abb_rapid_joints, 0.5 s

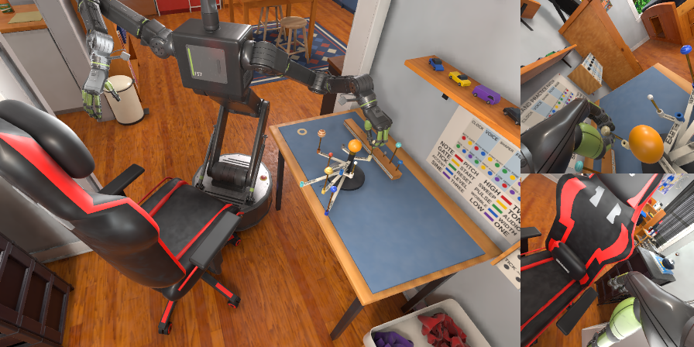R joints -1 120 8 136 83 -50 61, 379 -289 989, 0 0 -100, 100 0 0, 96, tips 15 -12 123, 21 106 124, 4 106 125, -13 107 122, -28 104 102. L joints -46 39 81 110 53 -70 10, 186 694 898, 15 17 -97, -67 -70 -22, 3, tips 16 -39 123, 23 -56 124, 7 -57 124, -10 -42 58, -22 -41 53. Torso joints 339. Base. Camera 1065 530 1604, -64 -21 -74, -30 95 -1
T_ROB_R: MoveAbsJ [-0.6,120.3,8.3,136.3,83.3,-50.2,61.2], vmax, fine, tool0;
T_ROB_R: g_MoveTo 96.0;
T_ROB_R: Set_thumb [14.9,-12.1,123.1];
T_ROB_R: Set_index [21.1,105.7,124.2];
T_ROB_R: Set_middle [4.0,106.3,125.3];
T_ROB_R: Set_ring [-12.5,106.7,121.6];
T_ROB_R: Set_little [-28.1,104.4,102.2];
T_ROB_L: MoveAbsJ [-46.0,39.0,80.8,110.4,53.4,-70.0,10.5], vmax, fine, tool0;
T_ROB_L: g_MoveTo 2.8;
T_ROB_L: Set_thumb [15.9,-38.8,122.6];
T_ROB_L: Set_index [23.4,-56.4,124.3];
T_ROB_L: Set_middle [6.5,-56.7,123.8];
T_ROB_L: Set_ring [-9.7,-41.7,58.1];
T_ROB_L: Set_little [-21.8,-40.7,52.6];
Set_torso [338.5];
Set_base [0.0,0.0,0.0];

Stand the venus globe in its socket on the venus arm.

T_ROB_R: Set_thumb [14.9,-12.0,123.1];
T_ROB_L: MoveAbsJ [-46.1,39.3,81.6,110.8,53.4,-70.4,10.6], vmax, fine, tool0;
T_ROB_L: g_MoveTo 3.1;
T_ROB_L: Set_thumb [15.3,-39.0,123.3];
T_ROB_L: Set_index [23.4,-56.4,125.3];
T_ROB_L: Set_middle [6.3,-56.9,124.1];
T_ROB_L: Set_ring [-9.7,-41.7,60.2];
T_ROB_L: Set_little [-20.7,-40.7,54.7];
